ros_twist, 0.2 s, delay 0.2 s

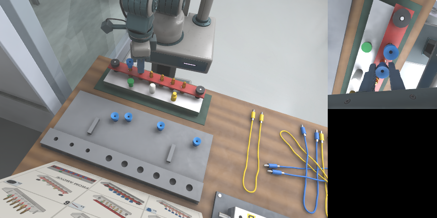R 358 -35 87, 0 0 -100, -95 -30 0, 22. Camera 812 80 588, -53 -2 -85, -18 98 9

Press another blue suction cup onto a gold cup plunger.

twist: {linear: {x: 0.000, y: 0.000, z: 0.000}, angular: {x: 0.00, y: 0.00, z: 0.00}}
gripper: {position: 0.036}
